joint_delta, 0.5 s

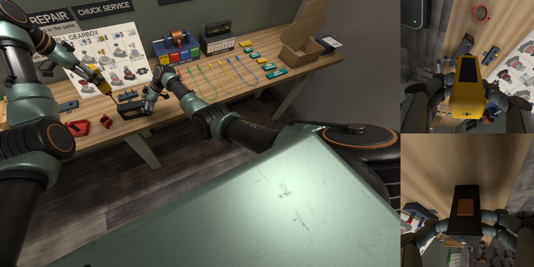R joints 49 -11 40 29 -73 -166, 688 10 56, 20 59 -78, -97 22 -8, 36, tips 0 -29 129, 12 25 131, -12 25 130. L joints 69 -4 48 20 -107 -150, 707 118 266, 13 -36 -92, 95 32 0, 36, tips 0 27 145, 12 -26 146, -12 -25 145. Torso joints 767. Base. Camera 113 -30 651, 44 -22 -87, -45 -89 0

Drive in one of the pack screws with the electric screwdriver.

R501500498501501498485t500513495i500488495m500488494 L497500494498504498485t500473489i500521493m500522492 B500500500
